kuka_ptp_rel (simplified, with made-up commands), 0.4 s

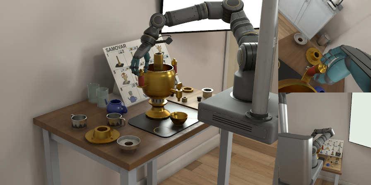R joints -136 -57 -95 102 -33 50 -45, 442 208 236, 0 0 -100, 6 100 0, 34, tips 13 16 104, 20 63 105, 6 63 105. Torso joints 565. Base. Camera -634 1365 730, 64 -68 -35, -73 -68 -1

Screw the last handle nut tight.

PTP_REL {A1 -16.22, A2 -10.49, A3 0.55, A4 -22.73, A5 -0.98, A6 30.98, A7 -31.93}
GRIP(34.2)
